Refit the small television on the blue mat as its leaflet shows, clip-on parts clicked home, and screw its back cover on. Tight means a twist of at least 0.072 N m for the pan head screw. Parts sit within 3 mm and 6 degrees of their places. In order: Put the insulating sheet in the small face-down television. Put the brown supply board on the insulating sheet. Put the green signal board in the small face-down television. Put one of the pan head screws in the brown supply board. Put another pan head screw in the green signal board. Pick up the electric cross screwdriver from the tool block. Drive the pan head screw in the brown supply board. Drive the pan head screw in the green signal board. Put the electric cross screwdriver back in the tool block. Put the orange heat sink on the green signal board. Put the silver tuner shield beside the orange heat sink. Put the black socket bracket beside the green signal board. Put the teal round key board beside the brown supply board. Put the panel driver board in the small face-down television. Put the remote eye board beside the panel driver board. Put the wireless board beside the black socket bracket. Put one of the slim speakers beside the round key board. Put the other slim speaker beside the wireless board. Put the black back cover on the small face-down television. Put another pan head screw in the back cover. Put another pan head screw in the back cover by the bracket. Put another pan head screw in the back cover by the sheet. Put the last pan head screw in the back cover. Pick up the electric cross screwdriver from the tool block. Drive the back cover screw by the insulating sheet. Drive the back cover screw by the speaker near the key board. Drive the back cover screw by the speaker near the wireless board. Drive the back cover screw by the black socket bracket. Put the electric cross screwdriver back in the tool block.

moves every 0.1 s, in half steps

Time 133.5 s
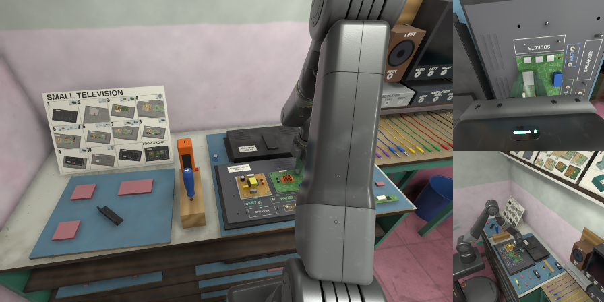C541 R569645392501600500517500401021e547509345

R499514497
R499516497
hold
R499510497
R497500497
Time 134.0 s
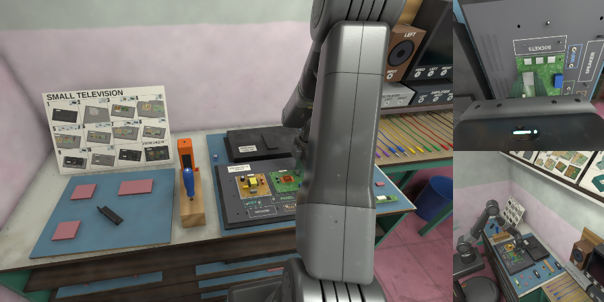C541 R569646392500600500517500402021e548510345

R497492497
R497488497
R496488498
R498492499
R501496498
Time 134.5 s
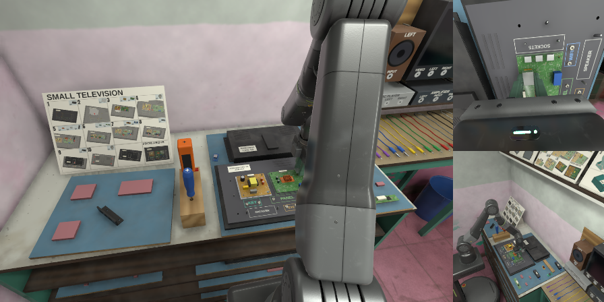C541 R569644392500600500517500401021e547509344

hold
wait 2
R498496499
R498498499
R499502497
R499508497
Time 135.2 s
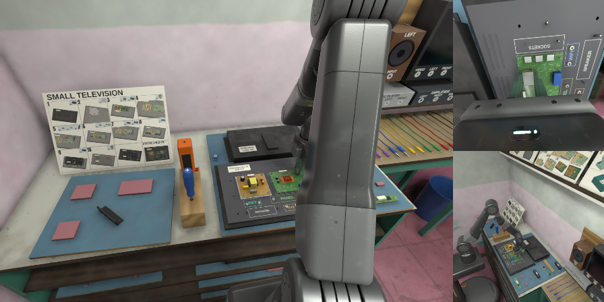C541 R569644392500600500517500401021e547509344

R501508498
R501508498
R499506497
R497508497
R496508498
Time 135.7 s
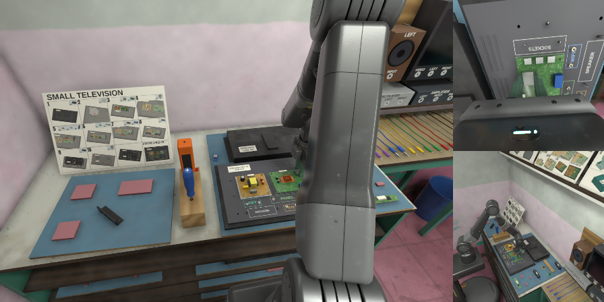C541 R569646392500600500517500401021e548510345

R497508497
R497506497
R497500497
R497492497
R497488497
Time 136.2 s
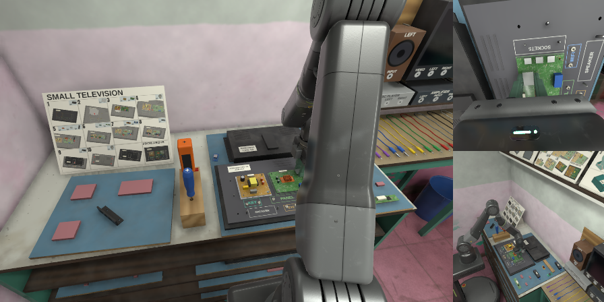C541 R569645392500600500517500401021e548510345

R497488497
R498492499
hold
hold
hold
R501496498
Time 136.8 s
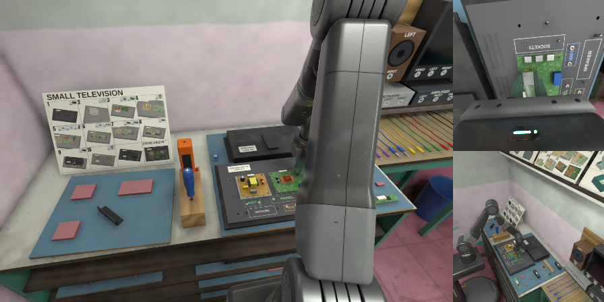C541 R569644392500600500517500401021e547509344

hold
R499500497
R499504497
R499506497
R499506497
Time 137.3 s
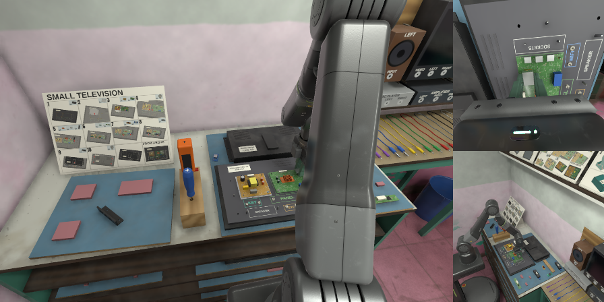C541 R569645392500600500517500401021e548509344

R499508497
R500508500
R501510498
R501514498
hold
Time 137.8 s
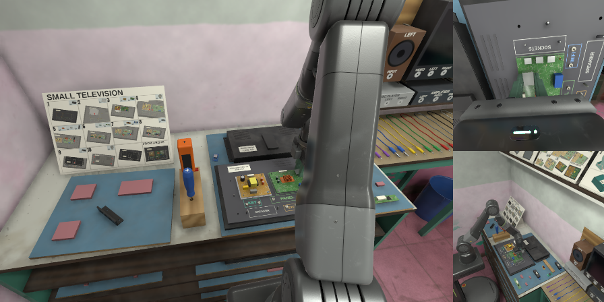C541 R569646392501600501517500402022e547510345

R497510497
R497498497
R497490497
R497488497
R499488497
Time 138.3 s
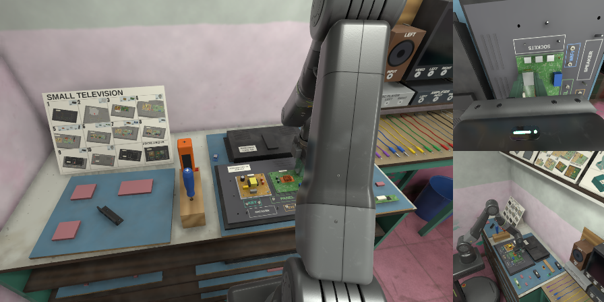C541 R569645392500600500517500401021e547509344

hold
R500496500
hold
R499498497
hold
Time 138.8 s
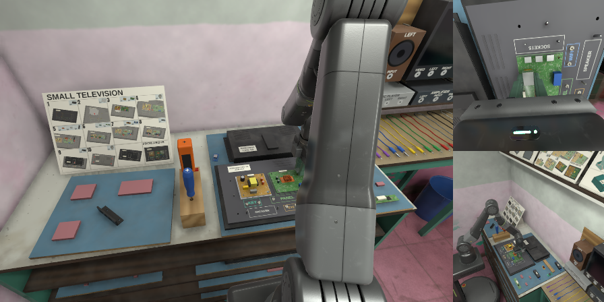C541 R569644392500600500517500401021e547509344

hold
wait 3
R498502499
R499506497
R499508497
R501506498
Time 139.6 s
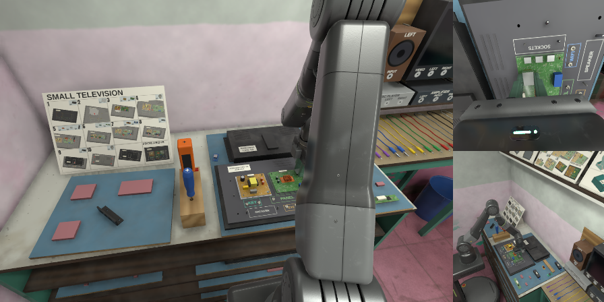C541 R569645392500600500517500401021e548509345

R500506500
R498508499
R497510497
hold
R497508497
R497500497
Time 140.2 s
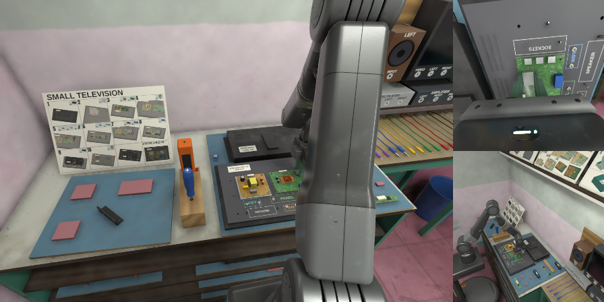C541 R569646392500600500517500401021e548510346

R497490497
R497486497
R499488497
R499492497
hold
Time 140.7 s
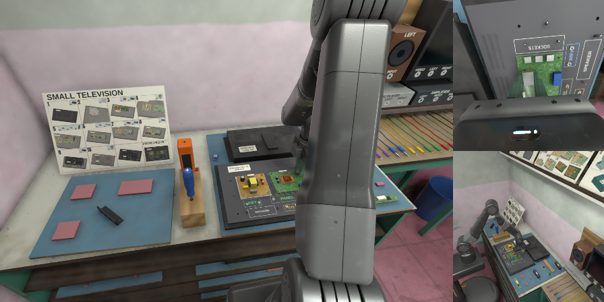C541 R569644392500600500517500401021e547509344

hold
hold
R500498500
hold
R499500497
R499502497
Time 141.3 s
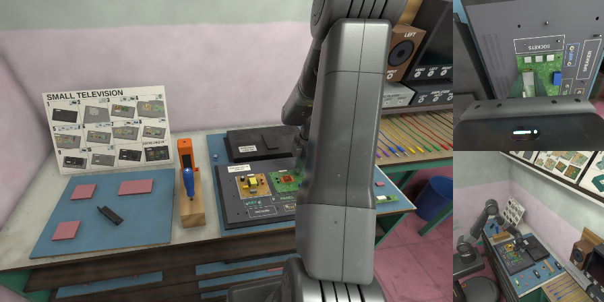C541 R569644392500600500517500401021e547509344

R499506497
R501508498
R501508498
R498508499
R499508497
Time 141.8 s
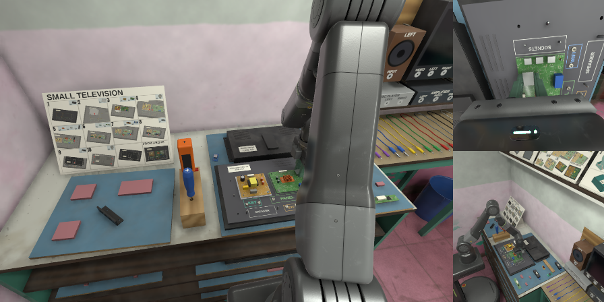C541 R569646392500600500517500401021e548510345

R497508497
hold
hold
R497500497
R497490497
R497486497
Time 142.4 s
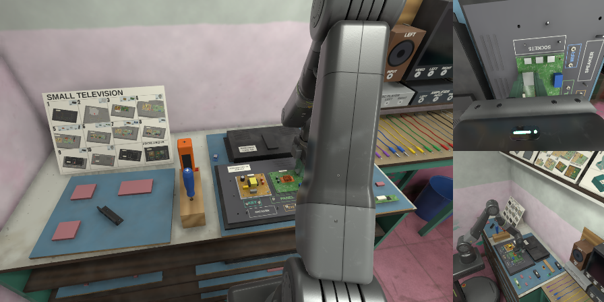C541 R569645392500600500517500401021e548510345

R499488497
hold
R500496500
hold
R499498497
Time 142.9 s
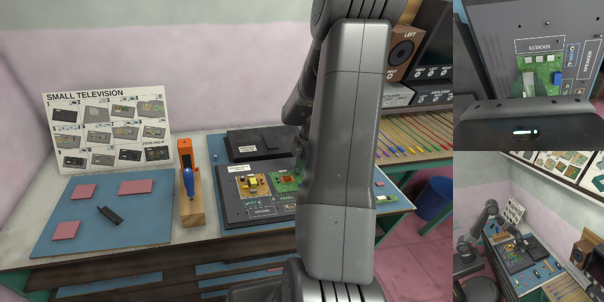C541 R569644392500600500517500401021e547509344

hold
hold
R501502498
R501506498
R501506498
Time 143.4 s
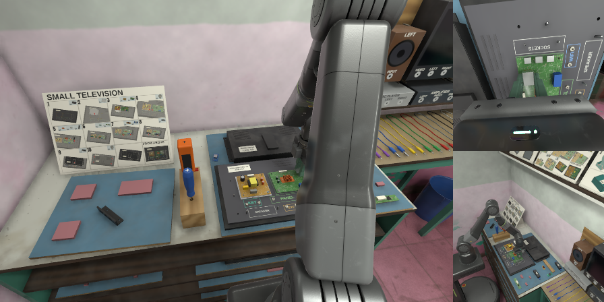C541 R569645392500600500517500401021e548509345

R501506498
R501504498
R498504499
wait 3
R501502498
R503502499
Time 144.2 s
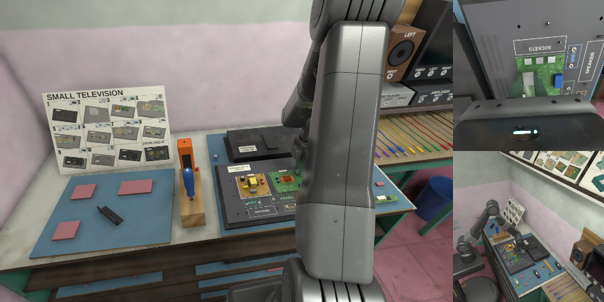C541 R569646392500600500517500401021e548510345

hold
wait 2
R501500498500500500510
R501500498500500500508
hold
hold
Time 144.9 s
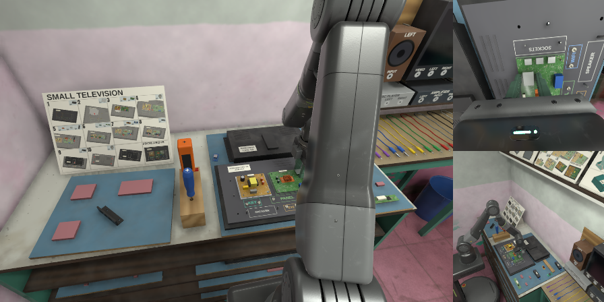C541 R569646392499600500517500401031e548510346

R499496497
R499494497
R499494497
hold
hold
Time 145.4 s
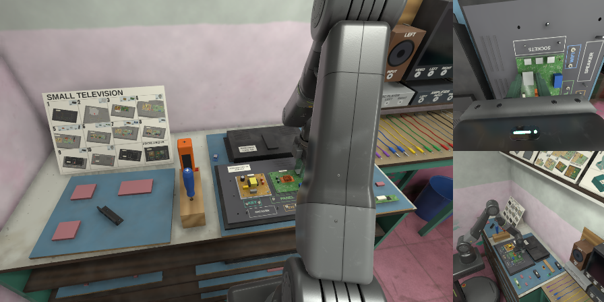C541 R569646392500600500517500401029e548510345

hold
hold
R498498499501500498471
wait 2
R501498498
hold
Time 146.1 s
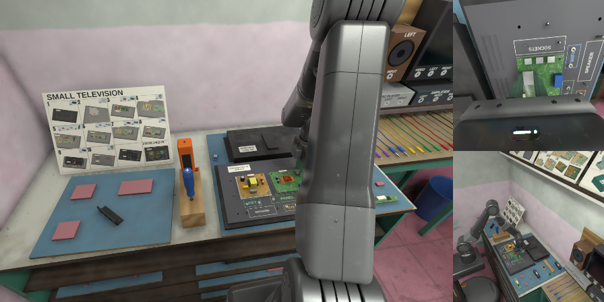C541 R569645392500600500517500401022e548510345

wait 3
R499500497
R499502497
R499506497
R499510497
R499512497
R499514497
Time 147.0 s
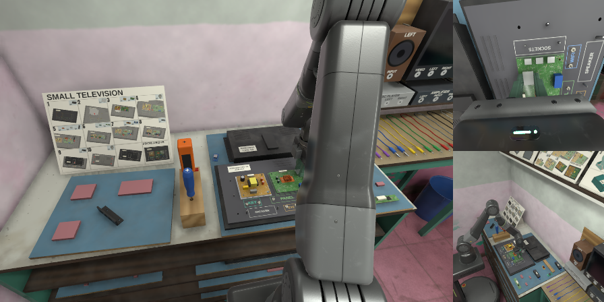C541 R569646392501600500517500401021e548510345

R499516497
hold
R501510498
R501502498
R501496498
R501492498
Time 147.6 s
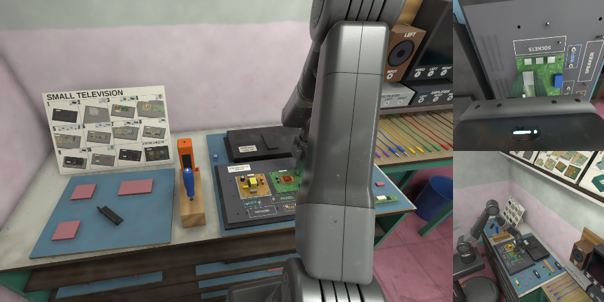C541 R569646392500600500517500401021e548510345

R501490498
hold
hold
R501490498500500500510
R501490498500500500506
hold
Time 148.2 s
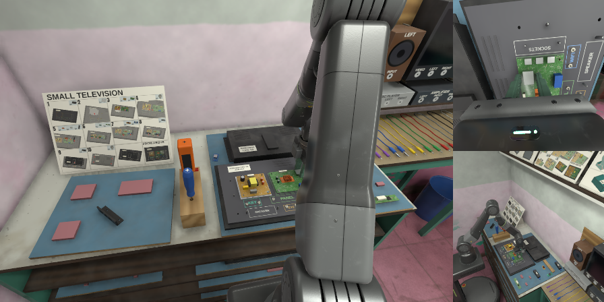C541 R569645392500600500517500401031e548509345

R499494497
hold
hold
hold
hold
R498486499
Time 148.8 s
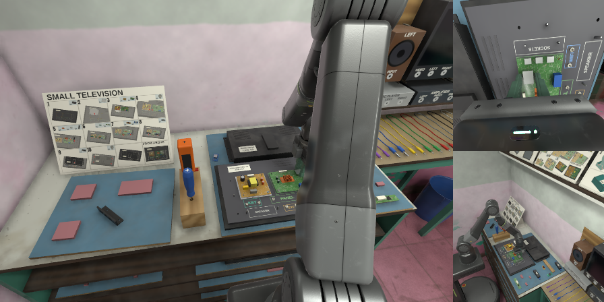C541 R569645392500600500517500401027e548509344

R496464498500498500500
R477446493500490500500
R448438485500478500500
R425438478500470500500
R413444475500464500500
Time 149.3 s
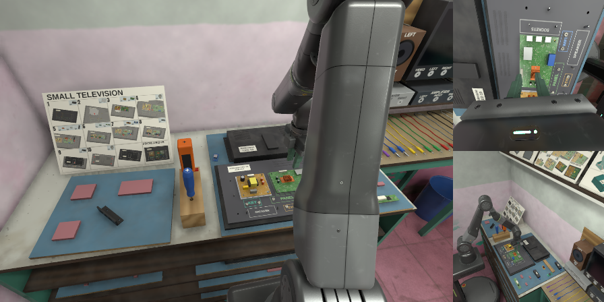C541 R557630389500600500534500406027e542501333

R410448476500462500500
R410450476499464502500
R412450477499464502500
R413450475500462500500
R410448476500462500500
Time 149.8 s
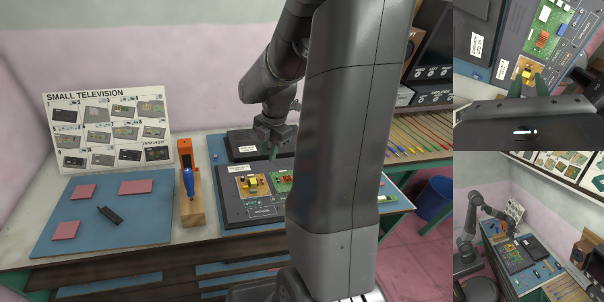C541 R533616382501600501565500424027e532493318

R410448476499462502500
R412450477499464502500
R412450477499464502500
R412448477499462502500
R412448477500462500500
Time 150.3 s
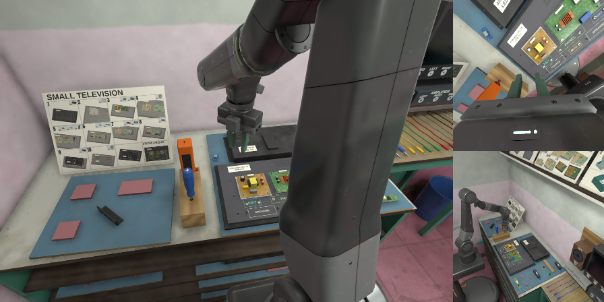C541 R509603375500600500587500451027e527489304

R412452477500464500500
R410454476497464501500
R410462476497462501500
R408470477499462502500
R404482476499464502500
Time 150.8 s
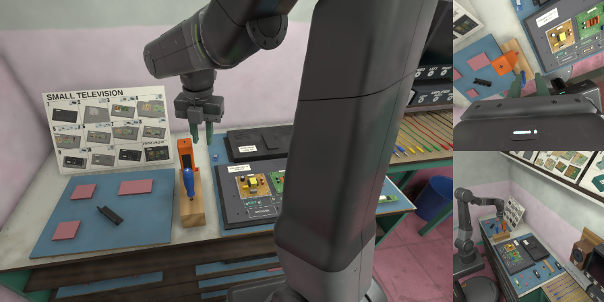C541 R485592369500600500599500484027e523488298

R402496475500464500500
R405510474500462500500
R409524475499462502500
R414538478499464502500
R418552479499464502500
